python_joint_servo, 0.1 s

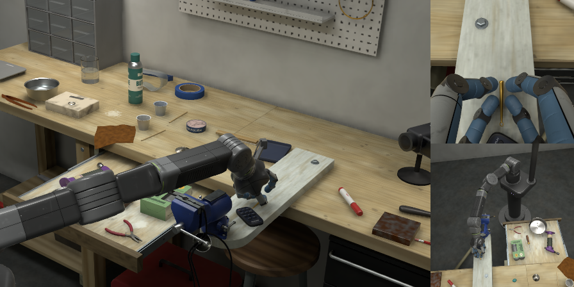R joints -1 73 59 37 137 -46 -64, 780 326 125, 47 48 -74, 14 -87 -47, 19, tips 0 -18 145, 17 0 145, 0 17 145, -17 0 145. Camera 308 -1210 1049, 19 88 -44, 98 -20 4
arm.servo_j([-0.017, 1.275, 1.038, 0.641, 2.394, -0.803, -1.124])
arm.gripper.move(0.019)
arm.move_thumb(0.000, -0.018, 0.145)
arm.move_index(0.017, 0.000, 0.145)
arm.move_middle(0.000, 0.017, 0.145)
arm.move_ring(-0.017, 0.000, 0.145)

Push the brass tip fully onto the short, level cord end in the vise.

arm.servo_j([-0.009, 1.288, 1.034, 0.663, 2.386, -0.777, -1.119])
arm.gripper.move(0.017)
arm.move_thumb(0.000, -0.018, 0.146)
arm.move_index(0.016, 0.000, 0.145)
arm.move_middle(0.000, 0.016, 0.146)
